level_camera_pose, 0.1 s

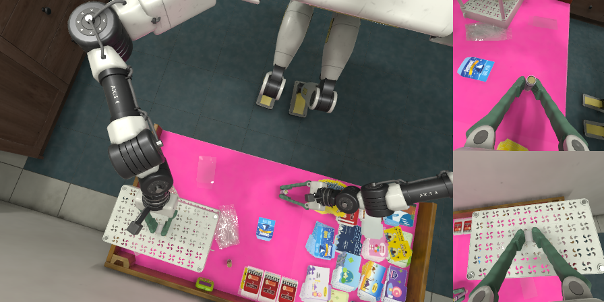R -197 784 -83, -14 82 -56, -97 0 24, 17. L 228 1023 27, -70 71 11, 15 0 99, 16. Camera 1080, 0 98 19, 100 0 0
R451696229486582444403500524017 L557756257430571511515500599016

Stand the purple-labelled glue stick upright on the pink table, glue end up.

R451697229486582444403500524044 L557756257430571511515500599000
